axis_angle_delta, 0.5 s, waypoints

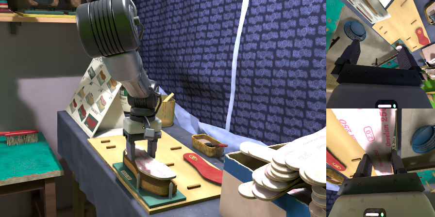R 123 -333 86, 0 0 -100, -79 61 0, 49. L 374 -66 388, 0 0 -100, 0 -100 0, 94. Camera -696 -827 493, 85 45 -27, 48 -88 5

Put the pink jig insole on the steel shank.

right position: 0.2 -0.1 -1.6; rotation: -0.02 0.01 1.00 0.8; gripper: 4.2
left position: 0.0 0.0 0.0
